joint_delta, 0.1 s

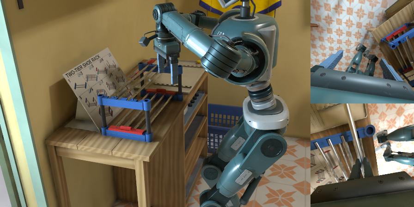R joints 84 58 -74 124 93 -102 -11, 368 -220 223, 0 -1 -100, -98 22 0, 11. L joints 146 70 -114 127 -57 103 -95, 300 279 352, -1 0 -100, 48 -88 0, 110. Torso joints 381. Base. Camera 146 1434 784, 16 -89 -42, -99 -15 -5

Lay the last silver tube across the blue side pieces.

R502464497489497497524490 L499501500500499500499500
